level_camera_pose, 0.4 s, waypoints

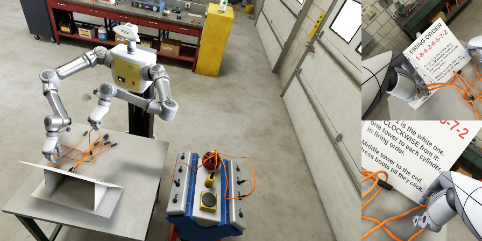R -605 1144 811, 10 99 -1, -14 0 -99, 17, tips 15 27 134, 17 74 135, 7 47 81, -11 44 71. L -348 888 851, 0 100 0, 38 0 92, 0, tips 17 -44 134, 18 -55 136, 7 -48 68, -11 -47 61. Base. Camera 1200, 10 66 74, 99 -14 0
R349786453510599499486500401017t500500500i500500500m500500500r500500500 L413722463500600500538500592000t500500500i500500500m500500500r500500500 B500500500

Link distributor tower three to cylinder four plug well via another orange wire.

R350770452509600497496497400017i500499500 Lt505464481i508537479r500501500
